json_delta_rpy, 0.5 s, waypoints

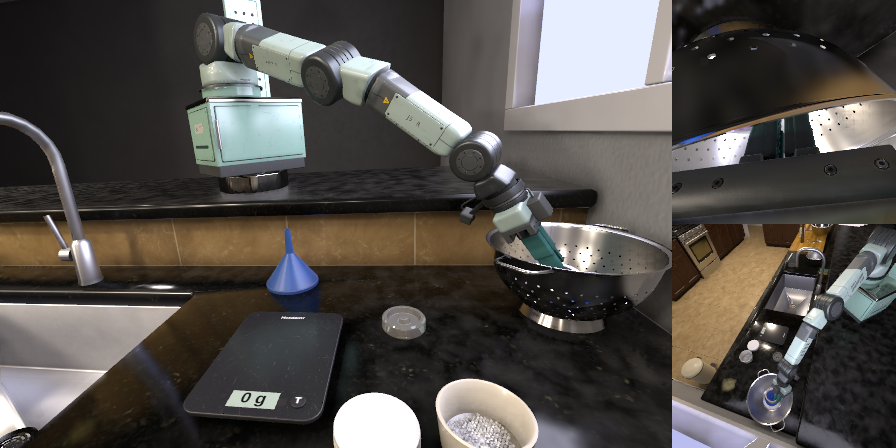R 702 232 80, 48 32 -82, -28 94 20, 9. Camera 909 -370 315, -78 56 -27, 60 80 -6

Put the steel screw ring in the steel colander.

{"arm": {"grip": 0.28}}
